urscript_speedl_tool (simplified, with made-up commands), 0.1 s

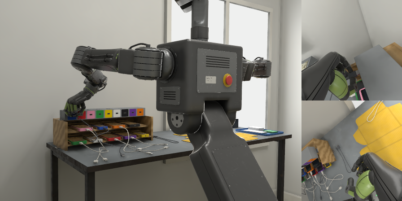R 255 38 1674, -72 42 -56, -5 77 64, 8, tips 17 31 107, 18 64 108, 7 43 74, -10 40 66, -22 39 59. L -374 150 1405, -14 99 11, 80 5 60, 5, tips 17 -32 107, 18 -58 110, 6 -46 62, -10 -43 55, -22 -42 50. Base. Camera 303, 0 5 100, 100 -1 0

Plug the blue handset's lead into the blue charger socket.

right: speedl(in_tool([0.000, 0.000, 0.000, 0.00, 0.00, 0.00]), a=5)
right: rq_move(233)
right: set_thumb([0.000, 0.000, 0.000])
right: set_index([0.000, 0.000, 0.000])
right: set_middle([0.000, 0.000, 0.000])
right: set_ring([0.000, 0.000, 0.000])
right: set_little([0.000, 0.000, 0.000])
left: speedl(in_tool([0.004, -0.001, 0.001, 0.00, 0.00, 0.00]), a=5)
left: rq_move(255)
left: set_thumb([0.000, 0.000, 0.000])
left: set_index([0.000, 0.000, 0.000])
left: set_middle([0.000, 0.000, 0.000])
left: set_ring([0.000, 0.000, 0.000])
left: set_little([0.000, 0.000, 0.000])
set_base([0.000, 0.000, 0.00])
